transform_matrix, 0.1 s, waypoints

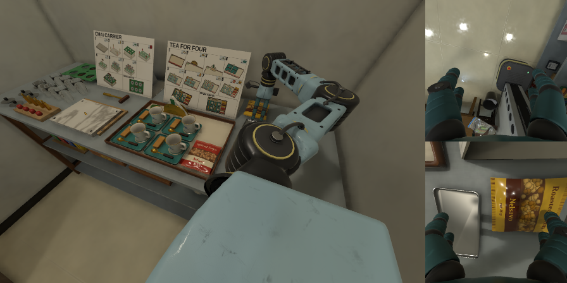R 115 -724 849, 1 4 -100, 4 -100 -4, 112, tips 18 -80 123, 19 80 122, -19 80 122, -19 -80 122. L 346 330 952, 0 0 -100, 22 -98 0, 112, tips 19 66 131, 19 -66 131, -19 -66 131, -19 66 131. Base. Head -67 49. Camera 81 -73 1318, 26 -60 -75, -92 -40 0
right matrix: 0.999 0.039 0.007 0.115 0.039 -0.998 0.042 -0.724 0.009 -0.042 -0.999 0.849; gripper: 0.112; thumb: 0.018 -0.080 0.123; index: 0.019 0.080 0.122; middle: -0.019 0.080 0.122; ring: -0.019 -0.080 0.122
left matrix: 0.975 0.222 0.002 0.346 0.222 -0.975 -0.003 0.330 0.001 0.004 -1.000 0.952; gripper: 0.112; thumb: 0.019 0.066 0.131; index: 0.019 -0.066 0.131; middle: -0.019 -0.066 0.131; ring: -0.019 0.066 0.131
base: 0.000 0.000 0.000
head: -1.162 0.852

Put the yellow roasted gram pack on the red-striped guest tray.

right matrix: 0.999 0.039 0.001 0.127 0.039 -0.999 0.022 -0.773 0.002 -0.022 -1.000 0.841; index: 0.019 0.080 0.123; middle: -0.019 0.079 0.123
left matrix: 0.975 0.221 0.001 0.346 0.221 -0.975 -0.002 0.330 0.000 0.002 -1.000 0.952
base: 0.000 0.000 0.001
head: -1.151 0.852
